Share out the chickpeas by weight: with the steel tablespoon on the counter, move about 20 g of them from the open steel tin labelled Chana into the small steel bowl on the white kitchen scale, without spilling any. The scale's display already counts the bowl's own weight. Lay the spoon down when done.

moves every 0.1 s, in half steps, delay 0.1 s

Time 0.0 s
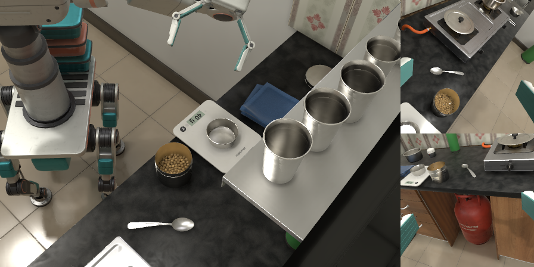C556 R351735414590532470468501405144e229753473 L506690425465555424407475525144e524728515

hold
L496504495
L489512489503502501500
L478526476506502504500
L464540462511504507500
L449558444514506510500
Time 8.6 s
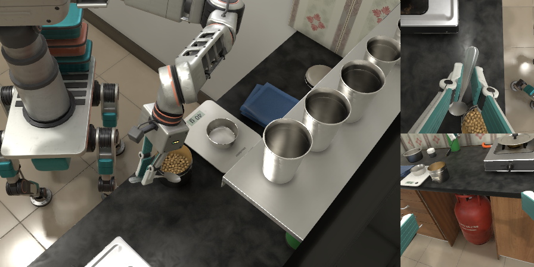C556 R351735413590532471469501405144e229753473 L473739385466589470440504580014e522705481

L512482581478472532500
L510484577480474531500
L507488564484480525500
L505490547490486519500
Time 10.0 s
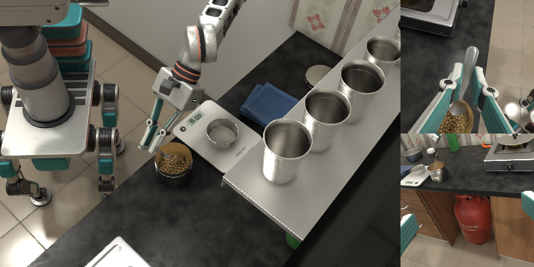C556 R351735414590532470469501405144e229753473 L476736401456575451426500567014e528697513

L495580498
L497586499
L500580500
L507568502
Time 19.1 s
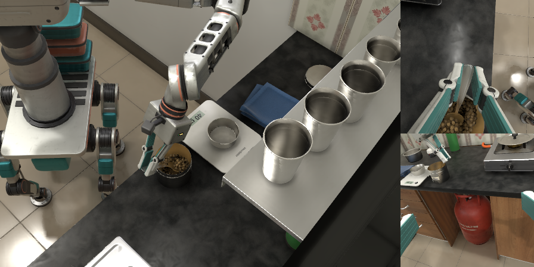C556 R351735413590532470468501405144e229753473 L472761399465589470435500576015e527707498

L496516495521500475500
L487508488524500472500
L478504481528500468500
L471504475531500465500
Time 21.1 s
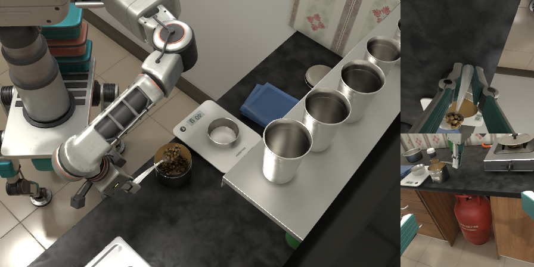C556 R351735414590532470468501405144e229754473 L461767389529592526435500576015e490697441

hold
L500500500
hold
L503498501
L508496505e507488506
L518494514e516480513
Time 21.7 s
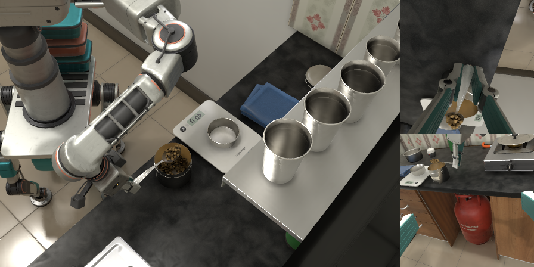C556 R351735413590532470468501405144e229754473 L461767389529592526435500576015e491697441

L530492523
L545492534
L558492545
L572492554499500503500
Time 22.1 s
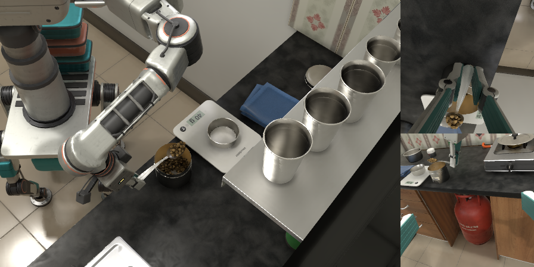C556 R351735414590532470469501405144e229753473 L465766392529592525435500576015e494695444

L578492560
L584492564
L585494566499498503500
L584494564499498503500
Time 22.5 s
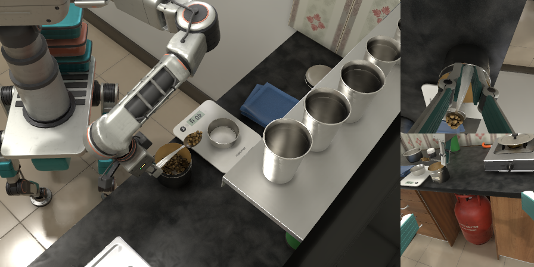C556 R351735414590532471469501405144e229753473 L478765402528593524435500576015e508693457

L579494562497498503500
L569492551493500509500
L554492541487500516500
L537492529479500525500
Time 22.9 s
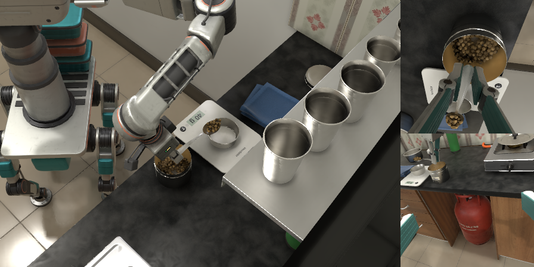C556 R351735414590532471469501405144e229753473 L489764411526594522434500576015e515693468

L525492521475500529500
L518488514470500535500
L516484513469498537500
L518480514467498538500
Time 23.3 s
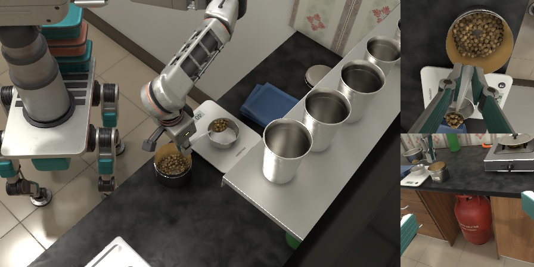C556 R351735414590532471469501405144e229753473 L494763415512599510435500576015e523696484

L520476518465500539500
L522472519465500539500
L526466522465500539500
L529460525465500539500
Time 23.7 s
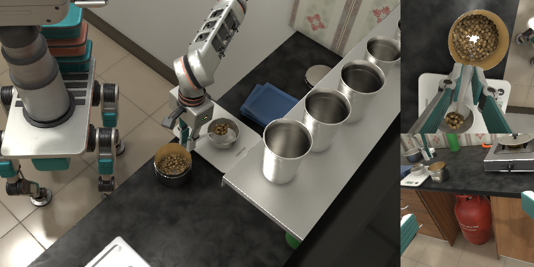C556 R351735414590532471469501405144e229753473 L497759417491599493435500576015e528698503

L531456527465500539500
L535454530465500539500
L537452531467498538500
L537456531469498535500
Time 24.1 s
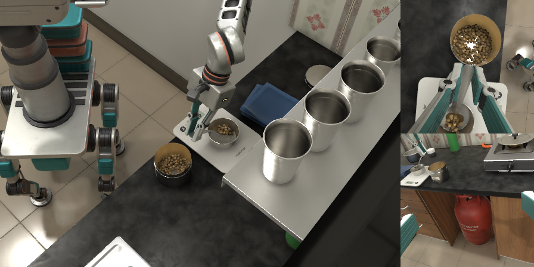C556 R351735414590532471469501405144e229753473 L502753421470592475435500576015e528699521

L534460528473500531500
L523460517479498523500
L508458505487496516500
L490452485494492507500
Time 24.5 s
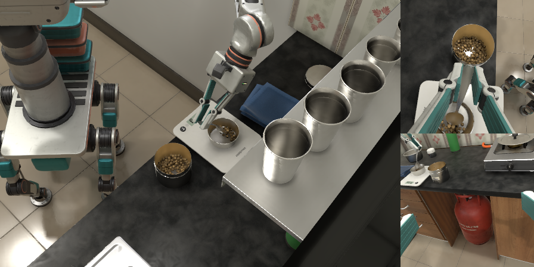C556 R351735414590532470469501405144e229753473 L507746426455580461434500575015e526701534

L469448465500488500500
L446448443501484497500
L429448426501480497500
L416454414500476500500
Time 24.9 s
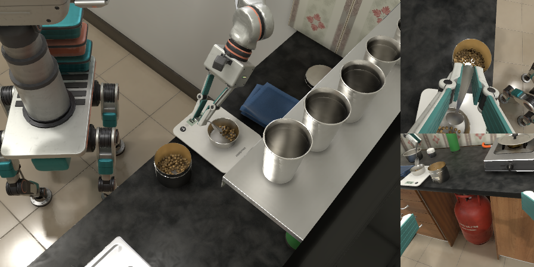C556 R351735414590532470468501405144e230753473 L503738420456579457429500571015e527700530

L412462409498472501500
L409472406495470504500
L410482410493470505500
L416490420489474506500
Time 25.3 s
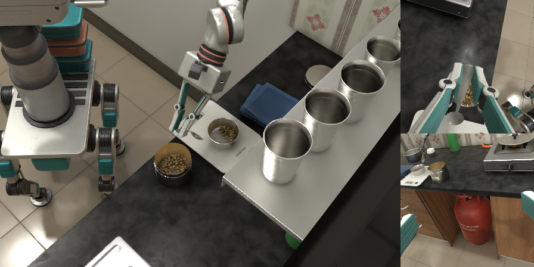C556 R351735413590532470468501405144e230753473 L491732408462579451421500561015e528699521

L427498431489476506500
L444502448491482505500
L461502465493488505500
L478500481
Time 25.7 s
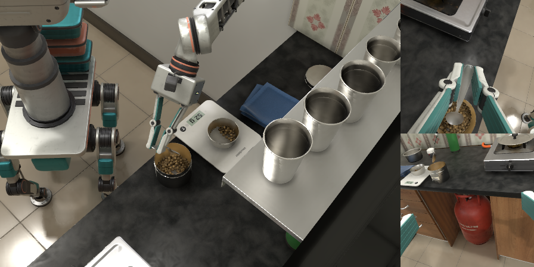C556 R351735414590532470468501405144e229753473 L479731396467575443413500550015e528698512

hold
L497500497498498501500
hold
hold
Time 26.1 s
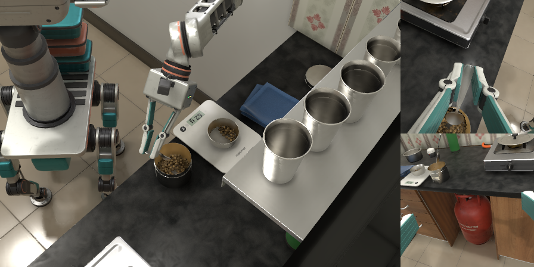C556 R351735414590532470468501405144e229753473 L476731394468574441412500548015e528698510

hold
L500514500
L497530499
L495556498
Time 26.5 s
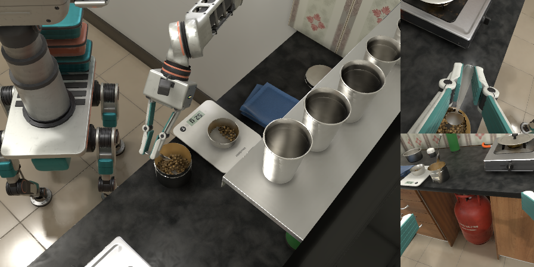C556 R351735414590532470468501405144e229753473 L476732394468573440412500547015e528698510

L495576498498500501500
L497584499
L500580500
L505566502
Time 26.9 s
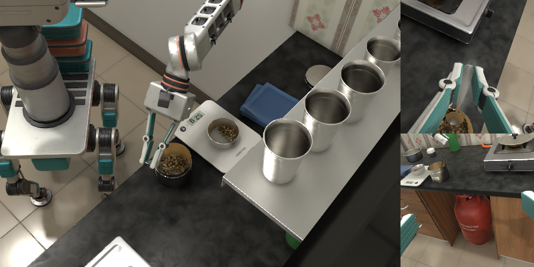C556 R351735414590532470468501405144e229753473 L475743393468573440412500547015e528699511

L508554503501500497500
L510546503507500495500
L510544503511500494500
L507542502520500490500
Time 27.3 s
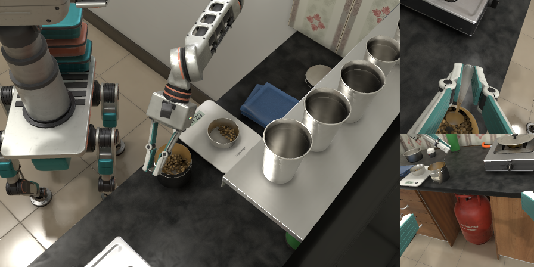C556 R351735414590532470468501405144e229753473 L476752394468574441412500547015e528699511

L505540502529500485500
L503540501535498480500
L501540502539498479500e490498416
L501536504535498480500e488492423
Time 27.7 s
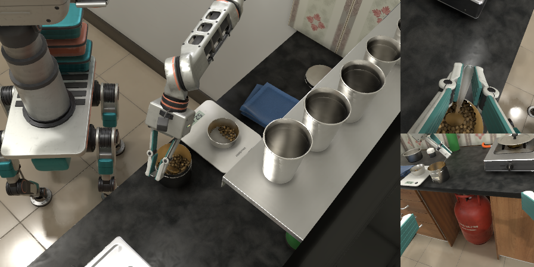C556 R351735414590532470468501405144e229753473 L477759394475584453412500547015e528700504

L504530505532500483500
L500518500529500485500
L497510493527500486500
L489506483532500482500
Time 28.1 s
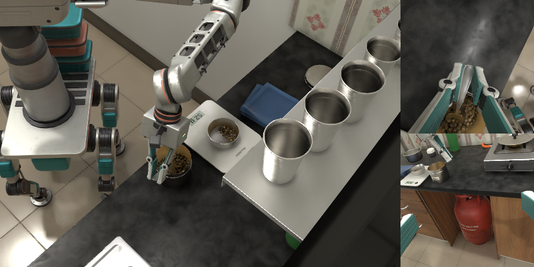C556 R351735414590532470468501405144e229754473 L477763394483593468412500547015e526699493

L486506473535500480500
L483504466539500479500
L478504464541500478500
L466500466537500479500
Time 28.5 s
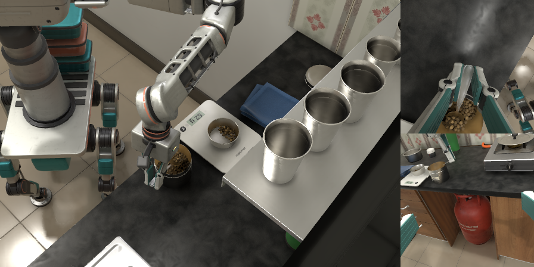C556 R351735414590533470468501405144e229754473 L475764390492599486412500547015e520696477

L458498469533500481500
L482498464528500483500
L512502459526500484500
L515506466527500486500
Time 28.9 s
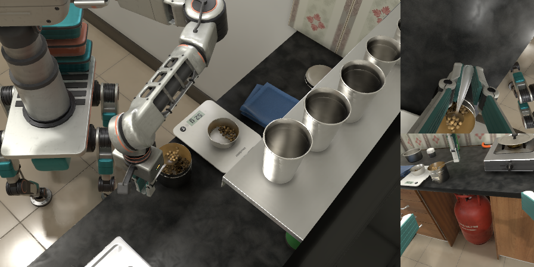C556 R351735414590532470468501405144e230754473 L471764385503600505412500547015e509692458

L497508482530500482500
L485510493533500481500
L484510497535500478500
L493510498532500482500
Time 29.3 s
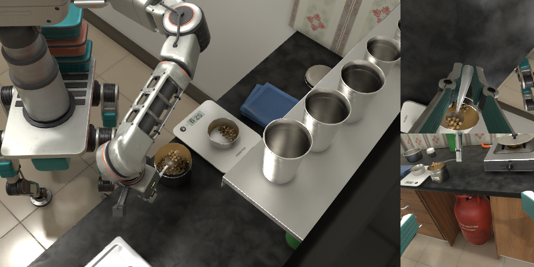C556 R351735414590532470468501405144e229754473 L471766382511597521412500547015e497689447

L497508499525500486500
L498504501515500490500
L498500501
L500500500
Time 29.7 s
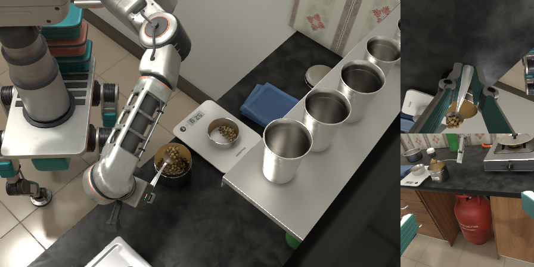C556 R351735414590532470468501405144e230754473 L470767382519592534412501547015e484689437

hold
hold
hold
hold
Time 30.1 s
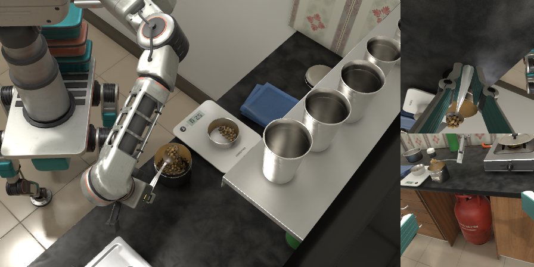C556 R351735414590532470468501405144e229754473 L470767382519592534412501547015e484689437

hold
L503498503
L508496505
L518494514501502502500
L526492524501504502500
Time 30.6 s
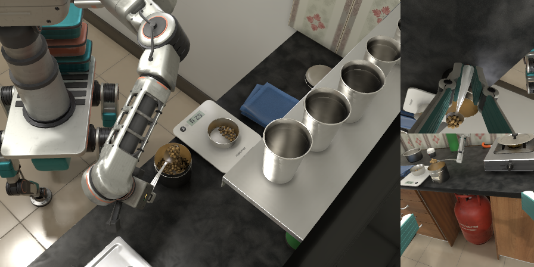C556 R351735413590532470468501405144e229754473 L471767382519592534412501547015e485689438

L539490541501508502500
L550490554500512500500
L557490566500518500500
L563492575499520503500
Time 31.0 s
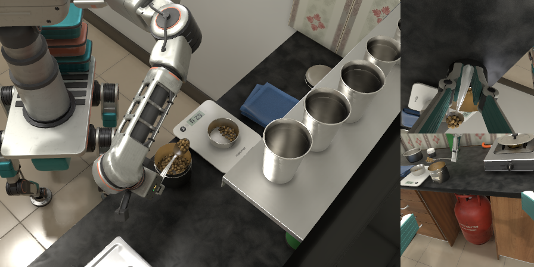C556 R351735413590532471469501405144e229754473 L477765388520592533414501551015e491687443

L565494580499522503500
L565494582499522503500
L562494579497522503500
L557494570494520507500
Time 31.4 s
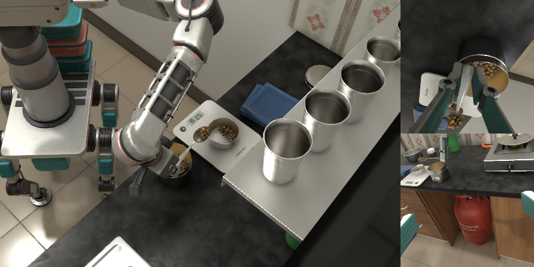C556 R351735414590532471469501405144e229754473 L489764402523593528422501562015e507684458

L545492556487516511500
L533490541481512518500
L521488526473506525500
L513486517469502531500
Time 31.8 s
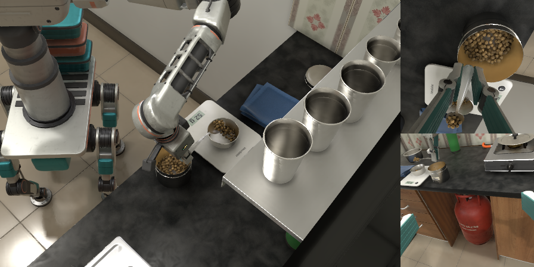C556 R351735414590532471469501405144e229754473 L495763409519596519427501568015e515685470

L511484513464500535500
L513480512462500536500
L515476516460500536500
L519470521460500536500
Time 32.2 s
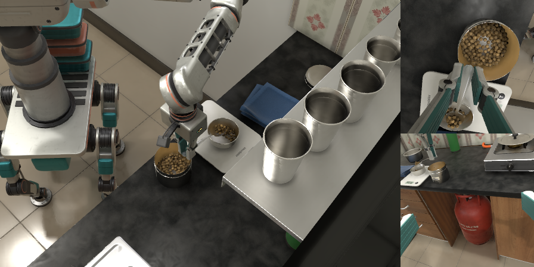C556 R351735414590532471469501405144e229754473 L497761411501600500427500568015e524691488

L522466524460500536500
L526460529460500536500
L529456532462500536500
L532454535462500536500
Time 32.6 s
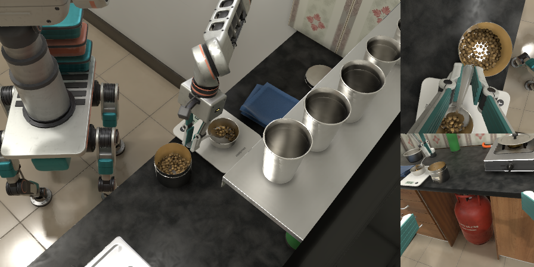C556 R351735414590532471469501405144e229754473 L500755415481596479427500568015e528698509

L533454537462500536500
L535454536463500533500
L531458531470500528500
L524462525476500522500
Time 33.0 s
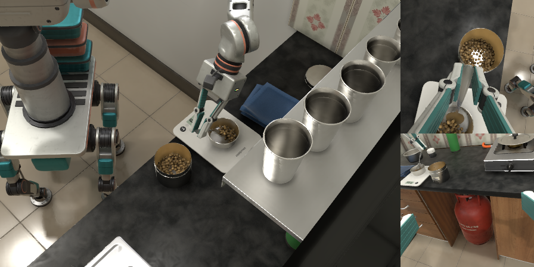C556 R351735414590532471469501405144e229754473 L505748421464584460427501568015e527707528

L514466514486500514500
L507466506
L501470502
L499476498
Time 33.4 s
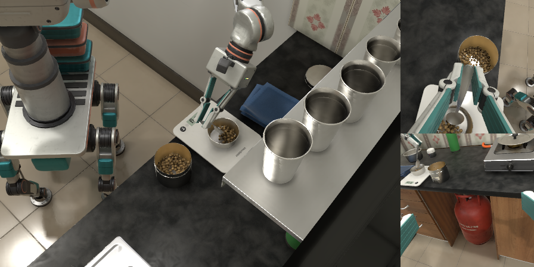C556 R351735414590532470469501405144e229754473 L508742423457578454427500568015e526710535

hold
L500492500
hold
hold
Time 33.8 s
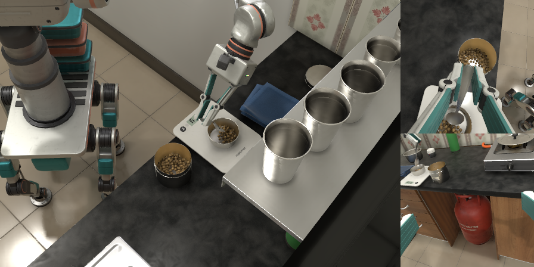C556 R351735414590532470469501405144e230754473 L508740423457578454427500568015e526710534

hold
L492502490503504497500
L481502477506508493500
L463504454511514485500
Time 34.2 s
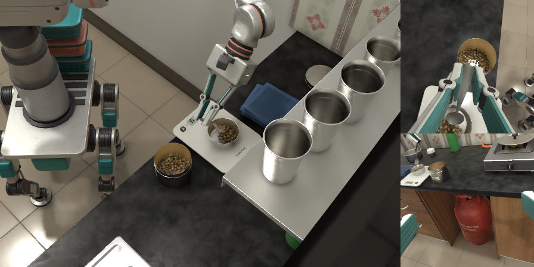C556 R351735414590532470468501405144e229754473 L507740422457578455428500569015e526710534

L449506434517520478500
L435510420522526473500
L428514412523528470500
L422520408520530469500e488432340
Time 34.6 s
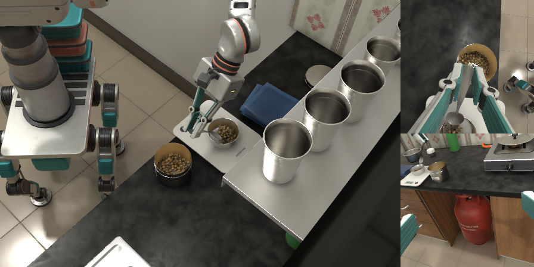C556 R351735414590532470468501405144e229754473 L499741413462586467436501577015e528702520

L420528408520530467500e476432342
L421534410517532466500e464436338
L422540412514532465500e451442343
L424544413514532463500
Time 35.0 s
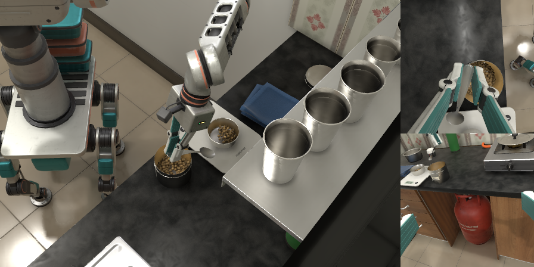C556 R351735414590533470468501405144e229753473 L487745398474595483450502587015e526691494

L426548417514532463500
L429548420514532463500
L432552423513532465500
L439558429513532465500
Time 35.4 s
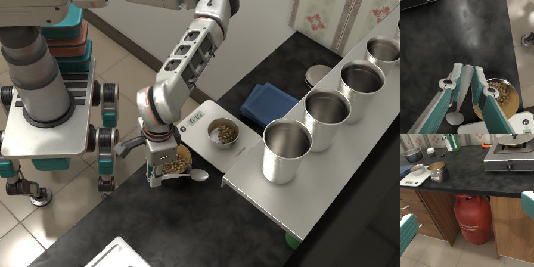C556 R351735413590533470468501405144e229754473 L475753385491599494467503594015e515684470

L444568436512532463500
L452586452510532464500
L458602467505532464500
L468614484504530466500
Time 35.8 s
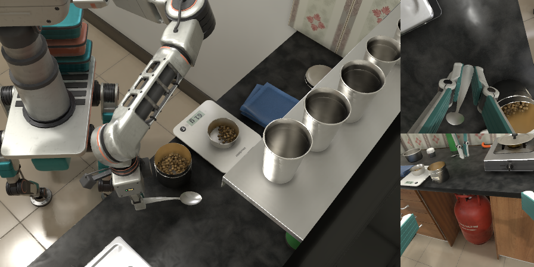C556 R351735413590533470468501405144e230754473 L466766375513599501486501599015e496683447

L476616494501526470500
L484600497502520478500
L491578499501514485500
L496550500
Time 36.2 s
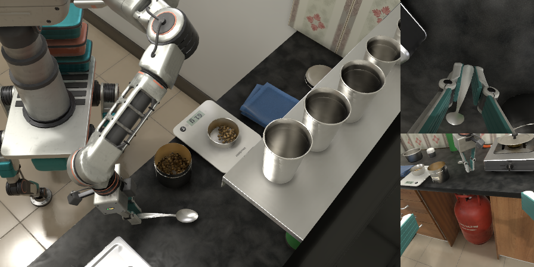C556 R351735413590533470468501405144e229754473 L463782374526597500498500600015e490688441

L498530501
L498514501
hold
hold
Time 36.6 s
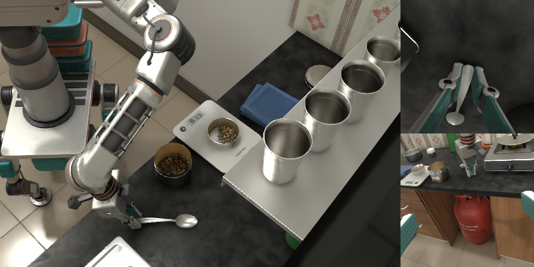C556 R351735414590532470468501405144e229754473 L462787374528596499500501600015e487691439

hold
L500500500500500500516
hold
hold
hold
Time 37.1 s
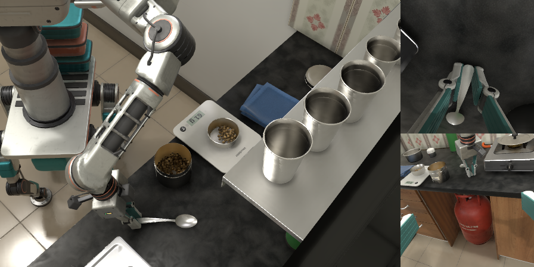C556 R351735414590532470468501405144e229754473 L462787374528596499500501600023e488691439

hold
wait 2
L500492500
L501480502500500500511
L501458502
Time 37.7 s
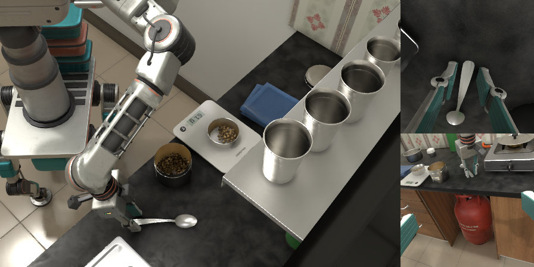C556 R351735414590532470468501405144e229754473 L462786374528596499500501600032e488691439

L500438504500500500533
L498416511
L495404521500500500531
L493398539
